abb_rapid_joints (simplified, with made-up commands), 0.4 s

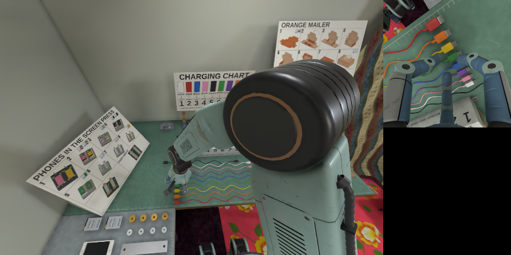R joints -31 20 124 1 24 3, 322 230 61, 1 11 -99, 89 45 6, 30, tips 0 -21 147, 23 13 147, -19 11 147. Torso joints 244. Base. Camera 55 201 695, 70 -8 -71, -12 -99 0
MoveAbsJ [-30.5,20.4,123.6,0.7,24.5,2.7], v10, fine, tool0;
g_MoveTo 30.4;
Set_thumb [0.0,-21.3,147.5];
Set_index [23.2,13.3,146.6];
Set_middle [-18.7,10.6,146.9];
Set_torso [244.5];
Set_base [0.0,0.0,0.0];

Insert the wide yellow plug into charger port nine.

g_MoveTo 26.9;
Set_thumb [0.0,-15.3,146.5];
Set_index [28.1,16.8,146.6];
Set_middle [-13.9,8.1,147.0];
